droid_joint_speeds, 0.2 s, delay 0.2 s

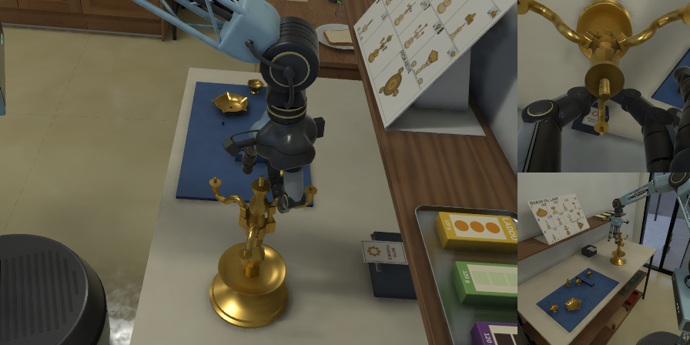R joints 70 47 41 83 -31 59 -113, 620 -538 264, 7 0 -100, 1 100 0, 4, tips 0 -15 175, 30 95 176, 0 12 177, -30 103 174. Torso joints 565. Camera 301 -1159 906, 31 70 -65, 94 -34 8

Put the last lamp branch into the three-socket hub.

[-0.01, 0.01, -0.01, 0.00, -0.01, -0.02, 0.00, 1.00, 0.000, 0.000, 0.000, 0.000, 0.000, 0.000, 0.000, 0.000, 0.000, 0.000, 0.000, 0.000, -0.001]
